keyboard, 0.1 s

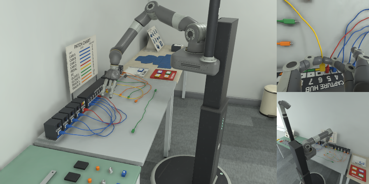R -187 746 1706, -12 97 -20, -23 -22 -95, 0, tips 0 -13 158, 30 97 176, 0 8 160, -30 95 176. Base. Camera 820, 0 40 92, 100 -1 0

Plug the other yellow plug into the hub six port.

> a7 f4 w2 e1
